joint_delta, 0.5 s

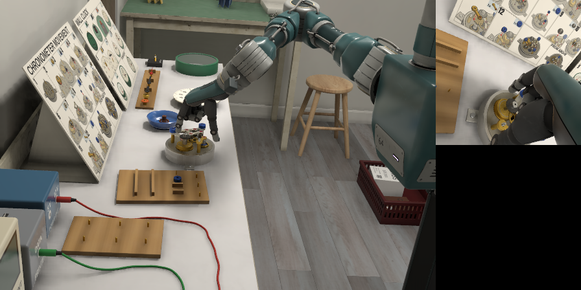R joints 116 73 -119 135 52 -82 89, 454 -263 93, 3 -5 -100, 92 -40 5, 56, tips 15 -2 126, 15 93 127, 6 44 73, -10 41 65, -22 39 58. Torso joints 643. Camera 600 920 623, -15 -89 -43, -99 13 8

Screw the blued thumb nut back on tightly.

R479431520468523530502495t500503499i500496498m500500501r500500502l501500501
